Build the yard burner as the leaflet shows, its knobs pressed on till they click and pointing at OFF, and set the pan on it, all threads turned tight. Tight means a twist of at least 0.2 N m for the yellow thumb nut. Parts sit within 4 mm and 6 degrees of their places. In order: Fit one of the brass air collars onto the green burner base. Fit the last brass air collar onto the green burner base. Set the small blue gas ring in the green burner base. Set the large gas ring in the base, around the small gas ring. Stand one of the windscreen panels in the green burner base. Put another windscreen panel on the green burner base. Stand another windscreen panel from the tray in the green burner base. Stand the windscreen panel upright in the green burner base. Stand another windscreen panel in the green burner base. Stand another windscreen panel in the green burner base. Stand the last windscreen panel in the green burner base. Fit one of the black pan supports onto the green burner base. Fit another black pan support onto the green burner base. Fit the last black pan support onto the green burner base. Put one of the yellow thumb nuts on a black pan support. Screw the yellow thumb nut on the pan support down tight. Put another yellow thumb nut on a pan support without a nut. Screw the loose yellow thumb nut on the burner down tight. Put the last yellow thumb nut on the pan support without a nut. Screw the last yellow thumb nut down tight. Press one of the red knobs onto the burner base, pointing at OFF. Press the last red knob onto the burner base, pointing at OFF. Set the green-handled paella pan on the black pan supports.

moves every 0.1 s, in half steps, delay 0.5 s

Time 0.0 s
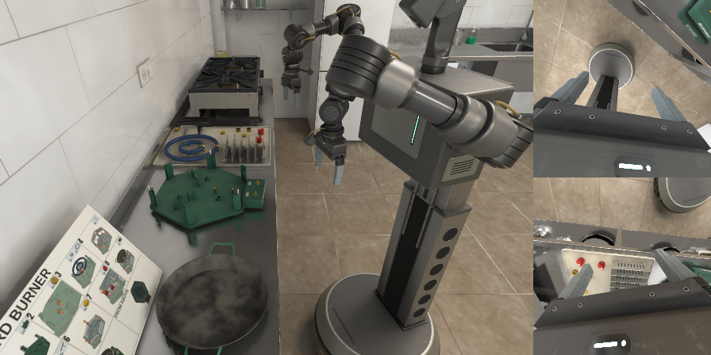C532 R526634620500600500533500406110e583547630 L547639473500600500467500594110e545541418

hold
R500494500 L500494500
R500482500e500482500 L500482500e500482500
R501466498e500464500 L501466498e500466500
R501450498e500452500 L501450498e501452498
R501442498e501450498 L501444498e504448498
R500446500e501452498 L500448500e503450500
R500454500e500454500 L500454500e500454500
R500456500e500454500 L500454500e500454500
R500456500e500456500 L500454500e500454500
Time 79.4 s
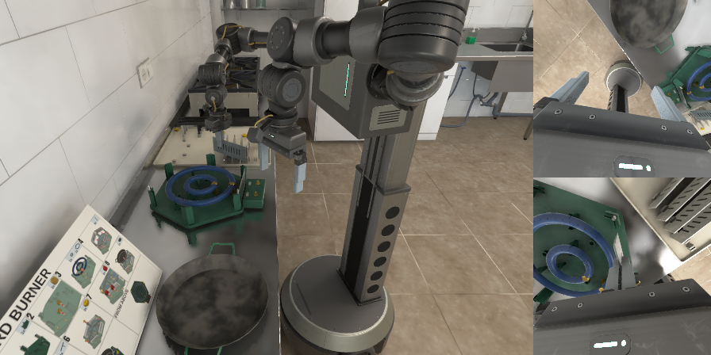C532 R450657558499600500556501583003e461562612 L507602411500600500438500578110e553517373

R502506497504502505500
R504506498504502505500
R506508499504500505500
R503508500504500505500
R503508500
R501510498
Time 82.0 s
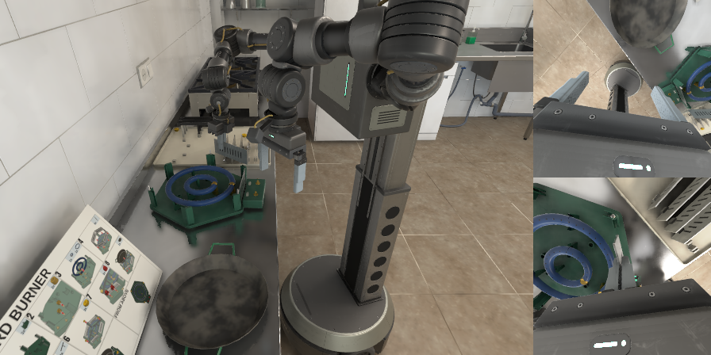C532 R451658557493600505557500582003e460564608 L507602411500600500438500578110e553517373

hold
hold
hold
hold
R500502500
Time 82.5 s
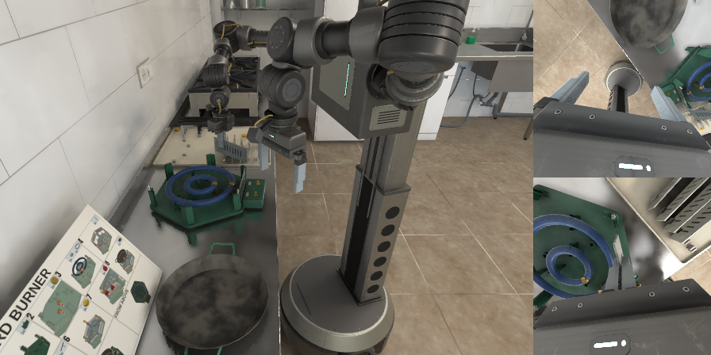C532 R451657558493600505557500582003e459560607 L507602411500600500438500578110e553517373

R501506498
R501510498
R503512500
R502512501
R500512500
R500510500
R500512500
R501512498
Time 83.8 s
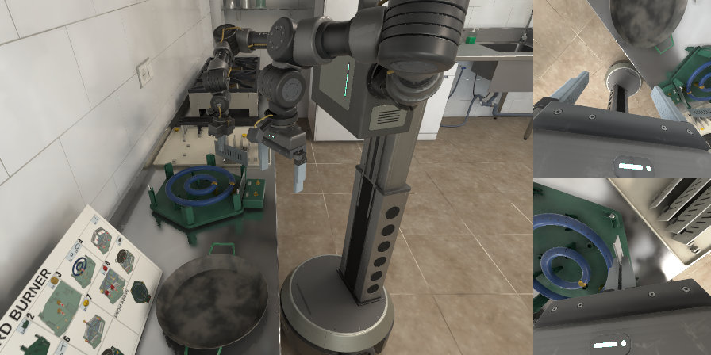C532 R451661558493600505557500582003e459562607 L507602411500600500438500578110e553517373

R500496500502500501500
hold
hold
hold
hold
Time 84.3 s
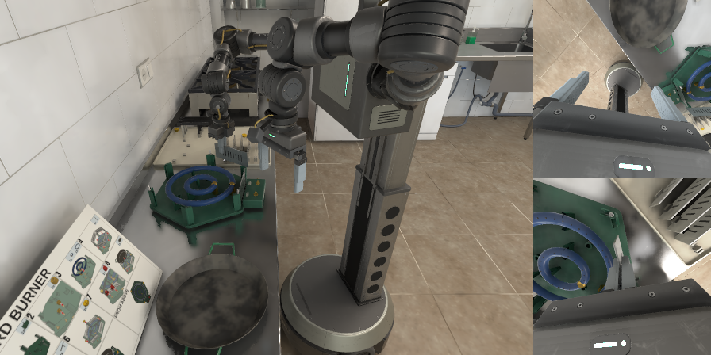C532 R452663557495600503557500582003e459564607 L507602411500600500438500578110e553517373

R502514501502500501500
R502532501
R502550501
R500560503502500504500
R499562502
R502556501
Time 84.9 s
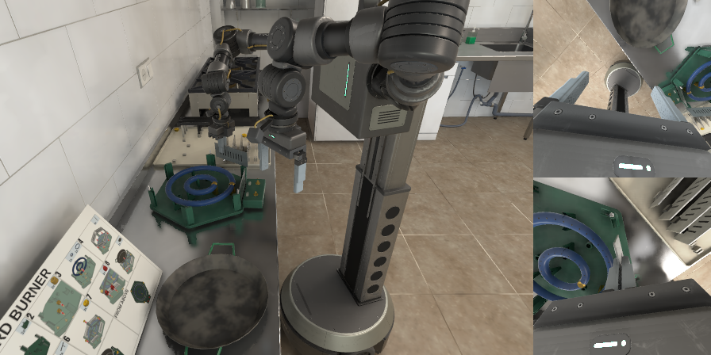C532 R452663557494600504557500582003e459564607 L507602411500600500438500578110e553517373

R503544500
R503532500
R503522500
hold
hold
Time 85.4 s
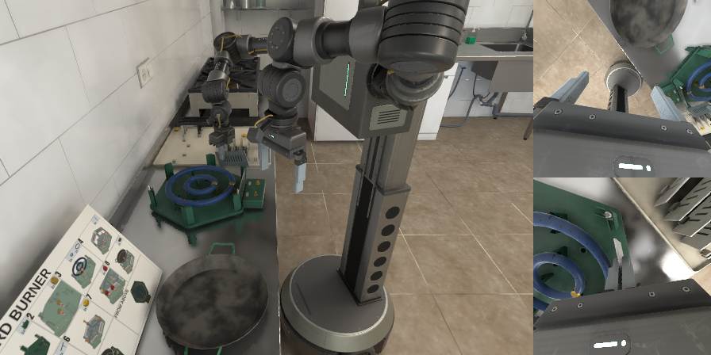C532 R451673558495600504557500582003e459571606 L507602411500600500438500578110e553517373

hold
R497502500500500500500
hold
hold
hold
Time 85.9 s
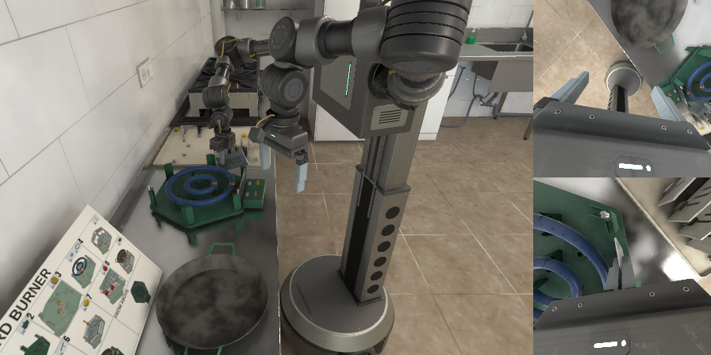C532 R451677558493600504557500582003e460574605 L508602411500600500438500578110e553517373

R500500500500500500500
hold
hold
hold
hold
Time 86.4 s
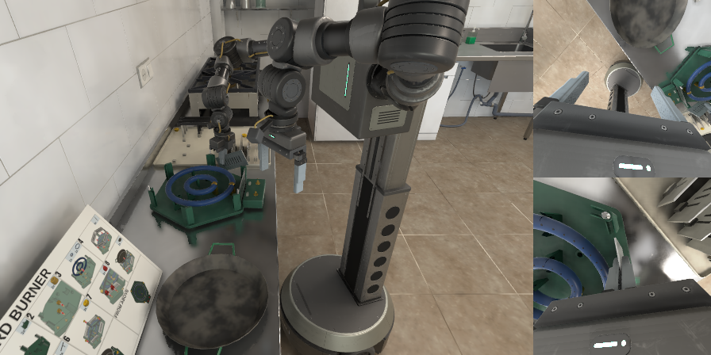C532 R451677558493600505557500582003e460574605 L507602411500600500438500578110e553517373

R500500500500500500516
hold
hold
hold
R503492500
R504482498499502502500
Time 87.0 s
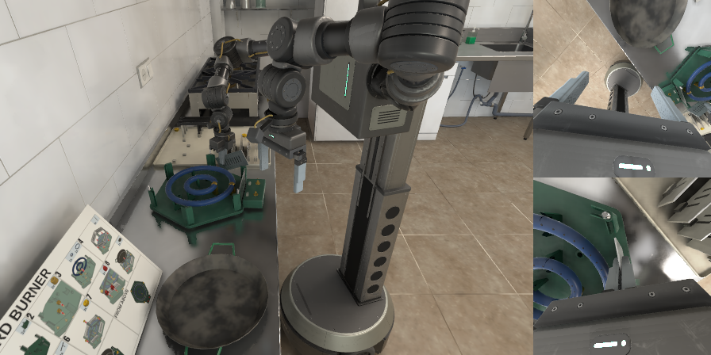C532 R451677558493600505556500583003e460574605 L507602411500600500438500578110e553517373

R506462502499498502504
R510442510500490500500
R513442523503474500500
R519460535503454500500
R526484545503436500500
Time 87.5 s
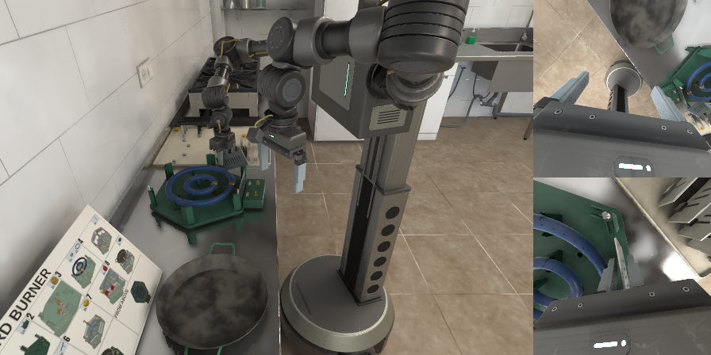C532 R451677558493600505556500583019e459574605 L507602411500600500438500578110e553517373

R528496549501424498500
R527504551502420497500e527494556
R528506549504418498500e527492551
R529508548504416498500
R527508546502418497500
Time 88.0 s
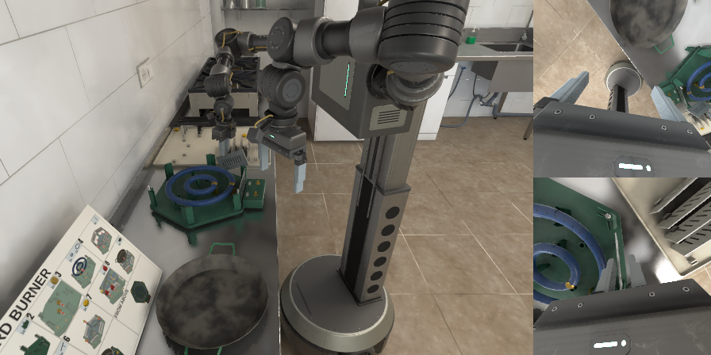C532 R454666561492600504543500590023e461566611 L507602411500600500438500578110e553517373

R526510545502418497500
R526508545502416497500
R525508542504416495500
R524508541504418495500e528494536
R523508536504418495500
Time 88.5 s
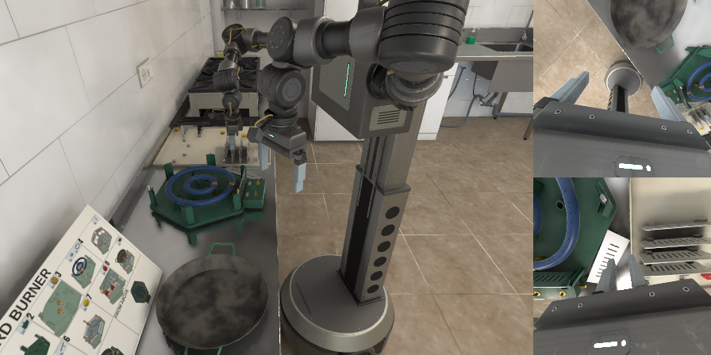C532 R460666573491600501477497597023e467565624 L507602411500600500438500578110e553517373

R522506534502418494500
R520506533502426494500e530512533
R520506533501436496500
R520506533502454497500
R519506535501470498500
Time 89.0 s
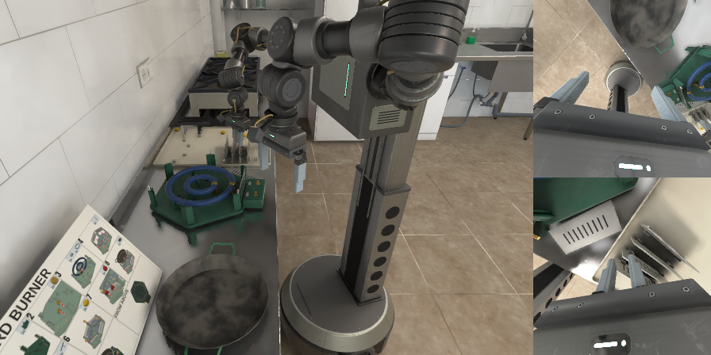C532 R466668584495600499420497560023e475565636 L507602411500600500438500578110e553517373

R517506531501486498500
R514504524
R509502517500498500500
R507502513
R505502509
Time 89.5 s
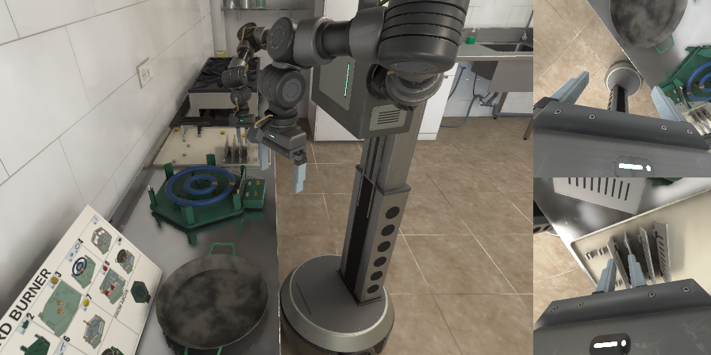C532 R471670592499600499400500507023e482566643 L507602411500600500438500578110e553517373

R504502505
R502500504
hold
hold
hold
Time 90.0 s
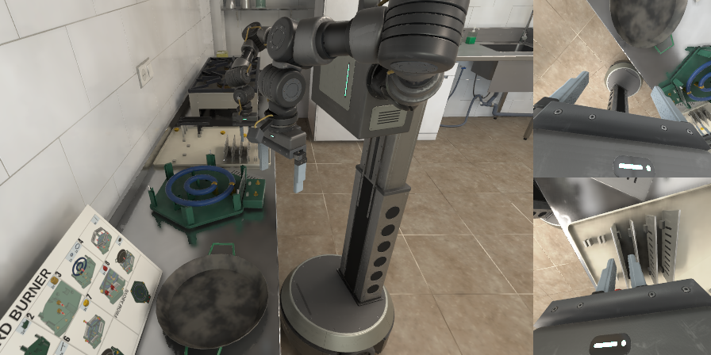C532 R474671598500600499400500500023e487567647 L507602411500600500438500578110e553517373

R502520504
R502540507
R504556508503500500500
R501556506
R499548502
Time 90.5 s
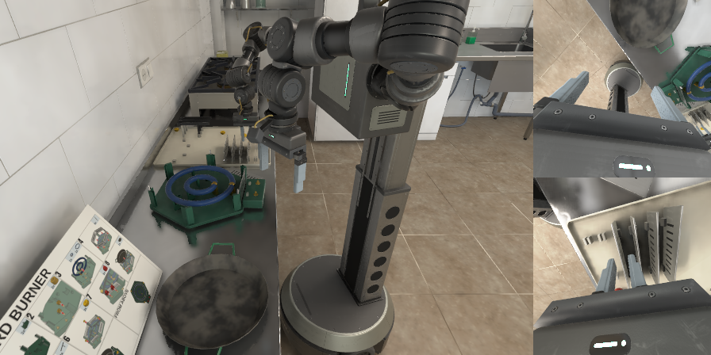C532 R475671599500600499400500500023e487567648 L507602411500600500438500578110e553517373

R500534500
R501518498
hold
R500500500
R500500500500500500478
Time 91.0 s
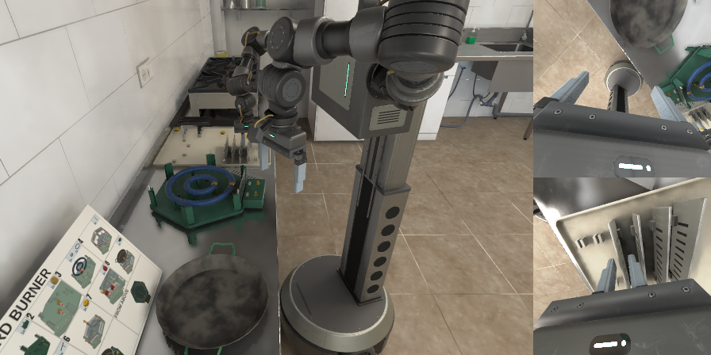C532 R475682600500600501400500500023e486571646 L507602411500600500438500578110e553517373

hold
hold
hold
hold
hold
hold
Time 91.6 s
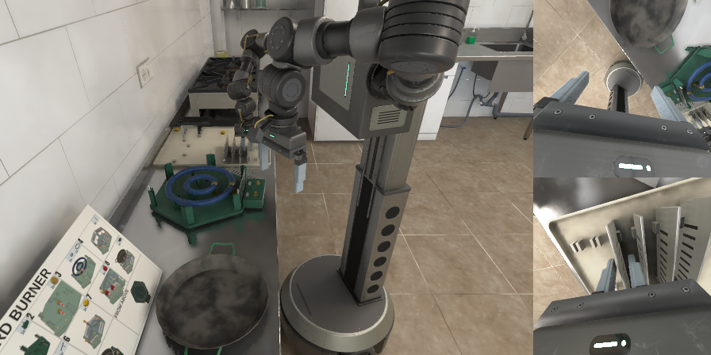C532 R475685600500600500400500500023e485574645 L507602411500600500438500578110e553517373

hold
R497474500
R497448500
R498414499
R497396498499506502500
R489396491500528500500
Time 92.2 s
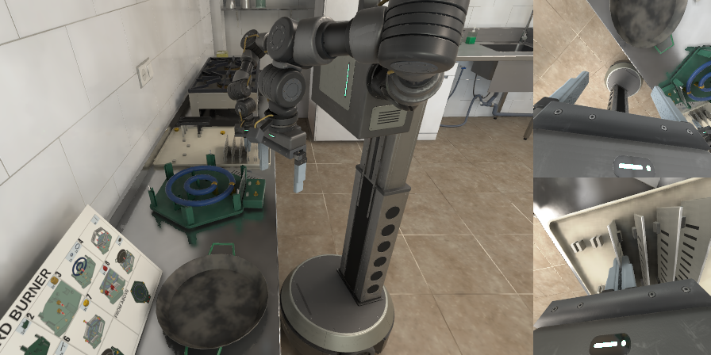C532 R475685600501600500400501500003e485574645 L507602411500600500438500578110e553517373

R479412484500554500500
R470436477501574498500
R464460475501582498500
R462476473501586498500e466484472
R461482472500588500500e466484472
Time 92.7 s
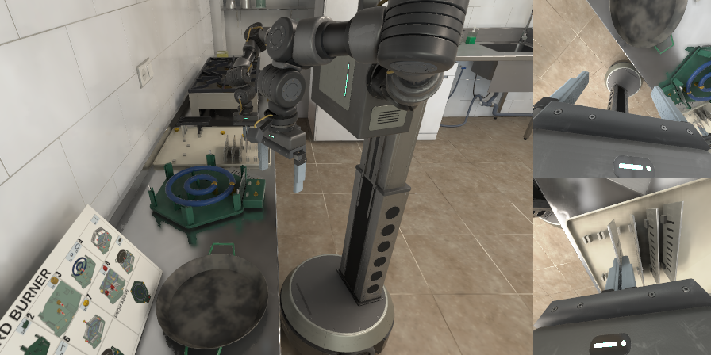C532 R474668600500600500400500503003e488567649 L507602411500600500438500578110e553517373

R462486471502588501500
R462488471502588501500
R462490471500586500500
R462494471500586500500
R462496471500588500500
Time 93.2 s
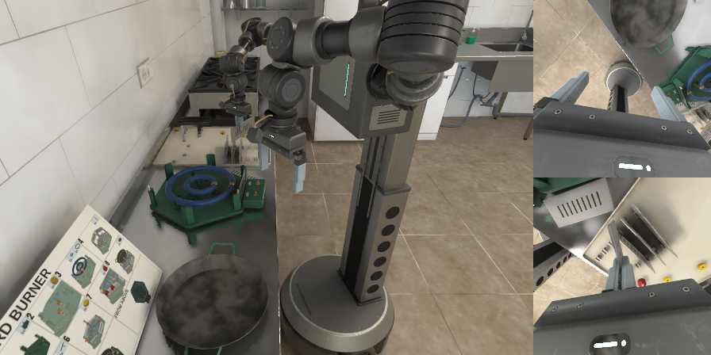C532 R467656594501600500422501562003e485561646 L507602411500600500438500578110e553517373

R462496471502588501500e472496468 Le500500500
R462498473499588502500e476496472
R462498473499588502500
R465500473500588500500
R467500474500586500500
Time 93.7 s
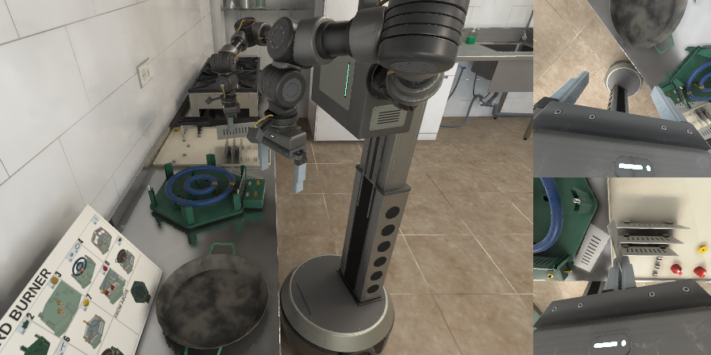C532 R458654587501600500483500599003e478560639 L507602411500600500438500578110e553517373

R467498474500586500500
R467498474500586500500
R470500477500586500500e479504471
R469500478500588500500e479502471
R470498480500588500500e482490471
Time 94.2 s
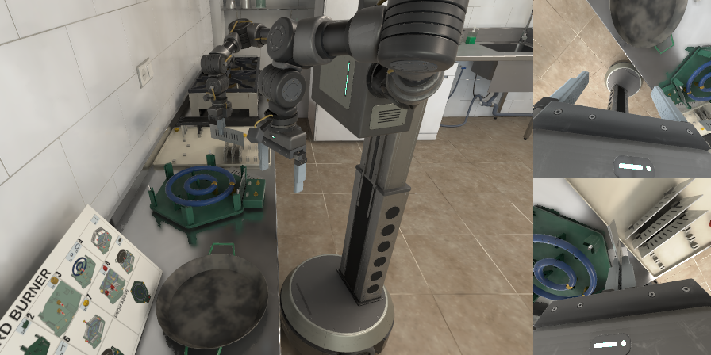C532 R449654580500600500554500584003e472560631 L507602411500600500438500578110e553517373

R471496478500586500500e479488469
R473498479500586500500e482492471
R473500479500588500500
R473500479500588500500
R475500480500586500500e487502475 Le500502500
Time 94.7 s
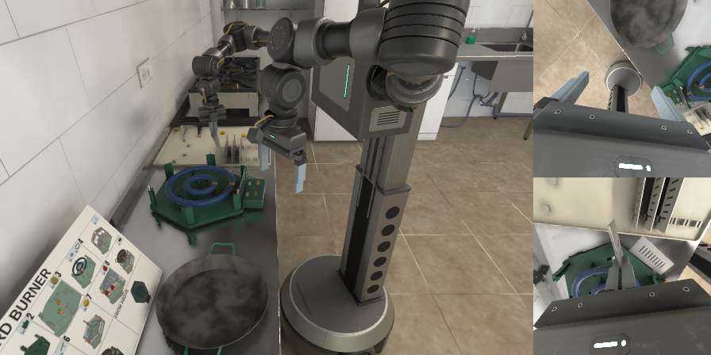C532 R441654574500600500597500526003e467562624 L507602411500600500438500578110e553518373

R473500479500584500500e486492469
R472498481500580500500
R470498477499572502500
R471502478502558501500e485494463
R468504476502538501500e483490457
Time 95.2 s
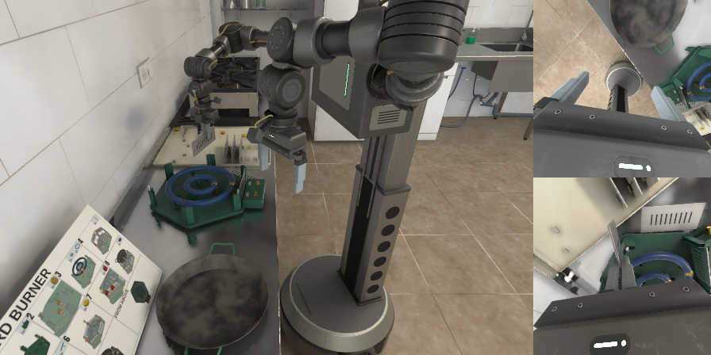C532 R434653569500600500589500454003e463561617 L507602411500600500438500578110e553517373

R469506478500520500500e485494461
R476508482
R484508488
R491508495
R494508498
